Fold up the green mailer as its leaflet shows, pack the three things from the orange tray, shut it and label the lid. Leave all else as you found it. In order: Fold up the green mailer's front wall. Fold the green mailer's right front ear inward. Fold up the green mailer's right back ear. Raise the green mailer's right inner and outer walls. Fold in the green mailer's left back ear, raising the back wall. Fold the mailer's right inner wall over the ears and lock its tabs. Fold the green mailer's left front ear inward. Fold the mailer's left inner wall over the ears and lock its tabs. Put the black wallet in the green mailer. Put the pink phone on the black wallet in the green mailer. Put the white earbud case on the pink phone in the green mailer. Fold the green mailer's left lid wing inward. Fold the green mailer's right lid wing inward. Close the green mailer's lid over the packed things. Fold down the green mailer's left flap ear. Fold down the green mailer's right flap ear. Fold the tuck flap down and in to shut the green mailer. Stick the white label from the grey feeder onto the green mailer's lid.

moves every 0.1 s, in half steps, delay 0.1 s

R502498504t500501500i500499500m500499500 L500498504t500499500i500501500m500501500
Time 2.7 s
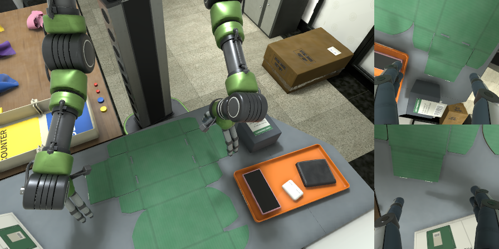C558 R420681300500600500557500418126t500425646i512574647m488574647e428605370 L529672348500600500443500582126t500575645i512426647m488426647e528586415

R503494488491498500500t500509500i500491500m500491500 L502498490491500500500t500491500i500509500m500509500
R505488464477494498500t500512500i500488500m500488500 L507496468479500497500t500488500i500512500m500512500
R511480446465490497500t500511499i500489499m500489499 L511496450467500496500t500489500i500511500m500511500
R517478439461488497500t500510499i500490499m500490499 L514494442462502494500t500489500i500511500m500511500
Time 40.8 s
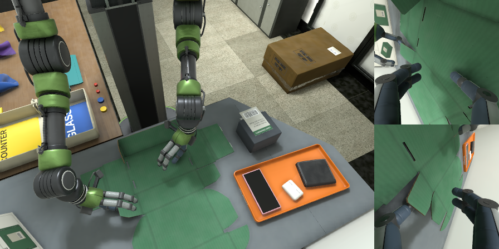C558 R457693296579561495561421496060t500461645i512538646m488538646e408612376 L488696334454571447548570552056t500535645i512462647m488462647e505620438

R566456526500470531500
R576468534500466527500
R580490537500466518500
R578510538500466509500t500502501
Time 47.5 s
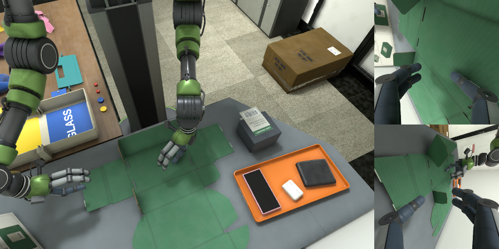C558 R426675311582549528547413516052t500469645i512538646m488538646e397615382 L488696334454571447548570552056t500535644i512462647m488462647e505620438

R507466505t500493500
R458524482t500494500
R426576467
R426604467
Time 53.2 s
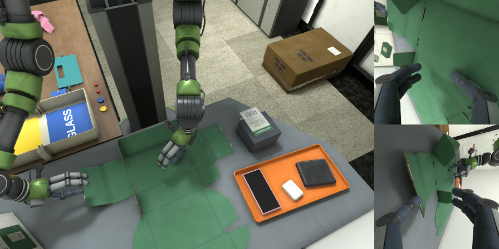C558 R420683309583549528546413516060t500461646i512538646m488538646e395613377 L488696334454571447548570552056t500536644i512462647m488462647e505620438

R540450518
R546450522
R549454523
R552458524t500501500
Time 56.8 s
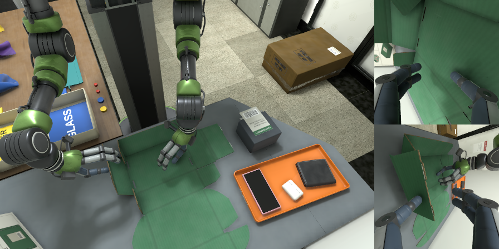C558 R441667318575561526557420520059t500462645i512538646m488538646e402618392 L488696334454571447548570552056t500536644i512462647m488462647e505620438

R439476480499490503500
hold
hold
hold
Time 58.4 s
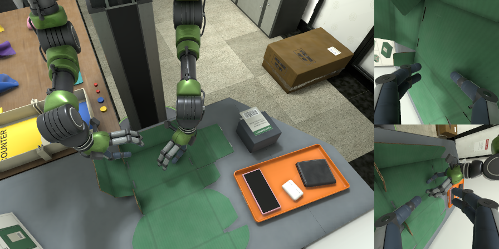C558 R465669335571565527561424524059t500461645i512538646m488538646e405621405 L488696334454571447548570552056t500536644i512462647m488462647e505620438

R553588541486476507500
R542588531485484501500
R532586525483490497500
R520582515488494497500
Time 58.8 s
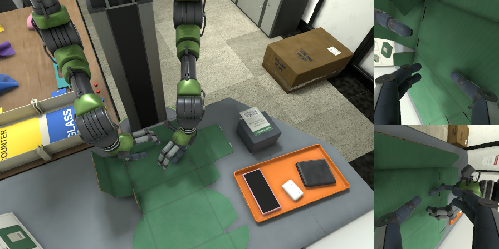C558 R473684342566569530559428538059t500461645i512538646m488538646e406621407 L488696334454571447548571552056t500536644i512462647m488462647e505620438

R510578506492496497500
R502574499
R497568499 L496526515
R497546499 L496500515
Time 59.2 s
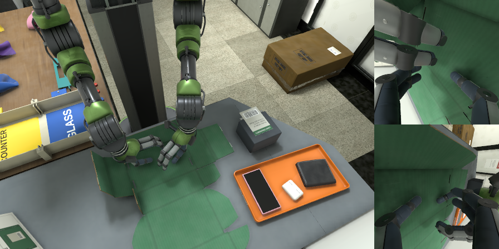C558 R474696342566569529557429541056t500465645i512538646m488538646e407621405 L488696334454571447548571552056t500536645i512462647m488462647e505620438

R496528502 L504472513502502504500
Rt500489502 L549462510495510509500
Rt500484503 L603464501487520515500t500526496
Rt500480503 L642468491481526520500t500513497
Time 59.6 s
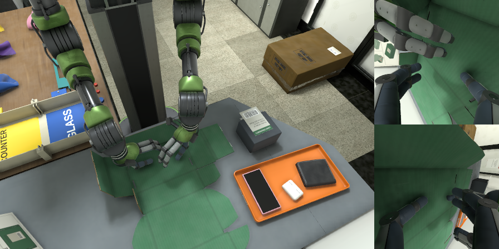C558 R473698341566570528557429542047t500474643i512538646m488538646e407621405 L493691335449568448548573549084t500563644i512462647m488462647e506621439

Rt500477503 L656474487480530523500t500501500
Rt500475503 L644490486484530521500t500485503
Rt500473503 L625510486486528518500t500475503
Rt500471503 L609526487489526514500t500477502
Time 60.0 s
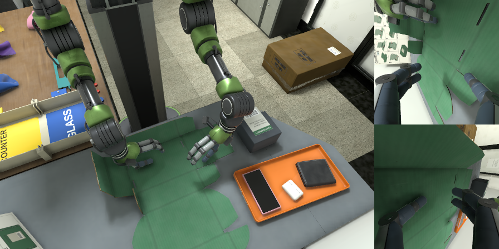C558 R473698342565570528558430542049t500472643i512538646m488538646e407621405 L518688333432555452544584532075t500554645i512462647m488462647e515618430

Rt500469502 L599530488490524511500t500485500
Rt500468502 L572522492493518508500
Rt500466501
Rt500465500
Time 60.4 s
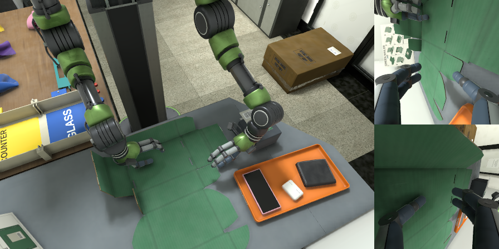C558 R473697342565570528558430542050t500470644i512538646m488538646e407621405 L531692332423548458542588523061t500540645i512462647m488462647e526612417

Rt500464500 Lt500499500
Rt500463499
Rt500462499
Rt500462498
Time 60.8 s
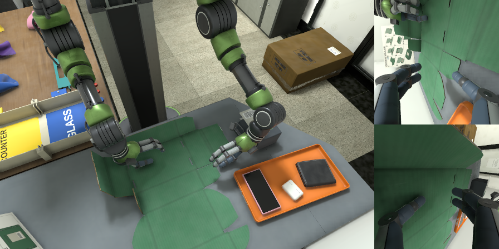C558 R473697342565570528558430542051t500469644i512538646m488538646e407621405 L531692332423549458543587523060t500539645i512462647m488462647e526612417

Rt500461498
Rt500460498 L500504496
Rt500460497 L499504494
Rt500460497
L499502494
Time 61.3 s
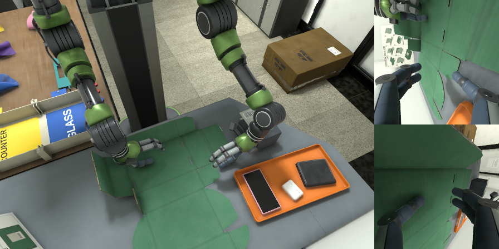C558 R474697342565570528558430542052t500468644i512538646m488538646e407621405 L531692331423548458543587523060t500539645i512462647m488462647e527611417

hold
hold
hold
L500514500
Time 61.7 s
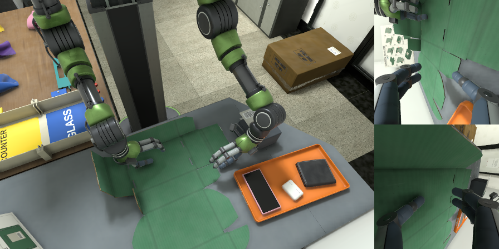C558 R474697342565570528558430542053t500468644i512538646m488538646e407621405 L531692331423549458543587523060t500539645i512462647m488462647e527611416

L502526499
L496524495
L489514490
L481506489
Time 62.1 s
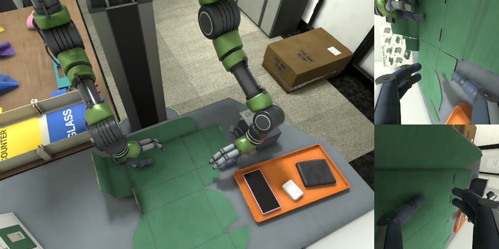C558 R474697342565570528558430542053t500468644i512538646m488538646e407621405 L531695331423548458543588523058t500537645i512462647m488462647e528610414

L478504491
L483502493t500503501
L484502494
L487500495
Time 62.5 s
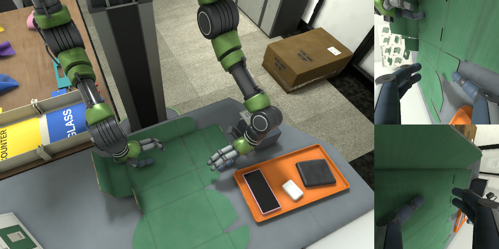C558 R474697342565571528558430542054t500467644i512538646m488538646e407621405 L529695330424550458544587523060t500539645i512462647m488462647e527610414

L487498495
L487498495
L489496496
L489498496
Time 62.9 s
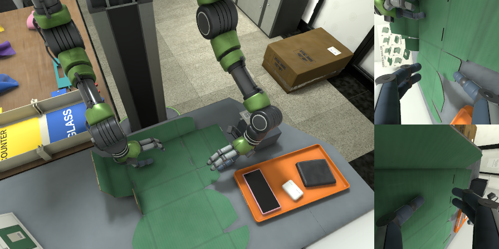C558 R474697342565571528558430542053t500467644i512538646m488538646e407621405 L529694330424550458544587523063t500543646i512462647m488462647e526611415

L489498496t500496500
L489496496t500495500
Lt500494500
L490496498t500492500
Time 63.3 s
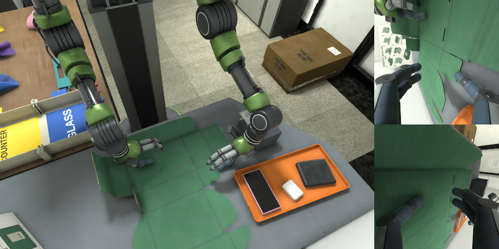C558 R474697342565571528558430542053t500467644i512538646m488538646e407621405 L529693330424550458544587523065t500544646i512462647m488462647e526611415

L490496498
L490496498t500491500
L489496496t500490500
L487492495
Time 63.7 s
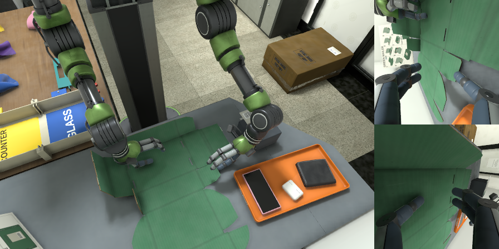C558 R474697342565571528558430542053t500467644i512538646m488538646e407621405 L529692330424550458544587523063t500542646i512462647m488462647e525611416

L486490494t500490500
L481484493t500490499
L480478494
L473470491
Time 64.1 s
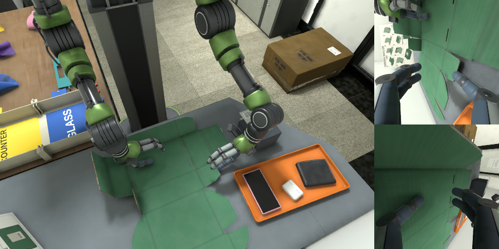C558 R474697342565571528558430542054t500467644i512538646m488538646e407621405 L529689329424550458544587523058t500538645i512462647m488462647e524612418

L465466488
L455462484
L455468484t500500501
L490492498t500504502
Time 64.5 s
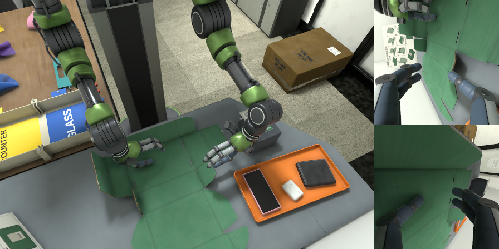C558 R474697342565571528558430542054t500467644i512538646m488538646e407621405 L523683327424550458544587523050t500529644i512462647m488462647e521614420

L532526516t500507502
L554560520t500509502
R498522505502500499500 L550578511t500507501
L531560505t500504500
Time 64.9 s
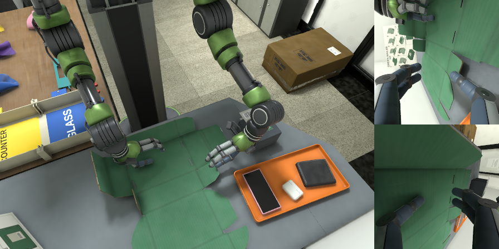C558 R474697342565570528558430542054t500467644i512538646m488538646e407621405 L529690330423548458543588523058t500537646i512462647m488462647e526612417

L513534500t500502499
L502512499502500499500
hold
hold
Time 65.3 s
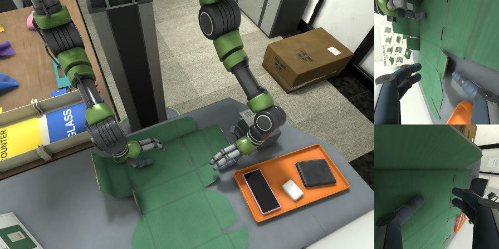C558 R474697342565571527558430542054t500467644i512538646m488538646e407621406 L531694330423548458542588523060t500539645i512462647m488462647e528609413

hold
L491504491t500495500i500505500m500505500
L481508483502502499500
L464508471502502495500t500495500i500505500m500505500
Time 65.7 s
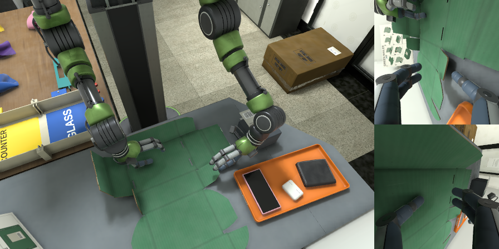C558 R474697342565571527558430542054t500467644i512538646m488538646e407621406 L530694329423549458543587523053t500536645i512465647m488465647e528609412

L454504465506502488500t500495500i500505500m500505500
L457502470512500479500t500495500i500505500m500505500
L470502479518500469500t500495500i500506500m500506500
L480496487518500464500t500495500i500506500m500506500
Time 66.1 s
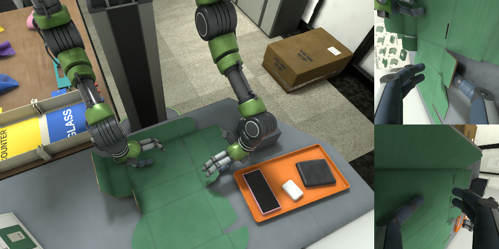C558 R474697342565571527558430542054t500467644i512538646m488538646e407621406 L524695325427556461550583527044t500531645i512470647m488470647e525609410

L481490489518502464500t500495500i500506500m500506500
L480486492517502467500t500501500i500506500m500506500
L480484490516502468500i500506500m500506500
L480488492516504468500i500506500m500506500
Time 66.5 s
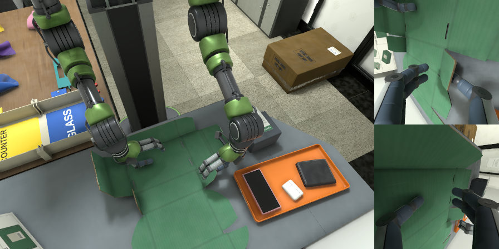C558 R474697342565571527558430542054t500467644i512538646m488538646e407621406 L521694323440574469565567534035t500529646i512477647m488477647e519610411

L480492492516506468500i500506500m500506500
L480496492516506468500i500506500m500506500
L480498492515506471500i500506500m500506500
L487500495514504473500i500506500m500506500
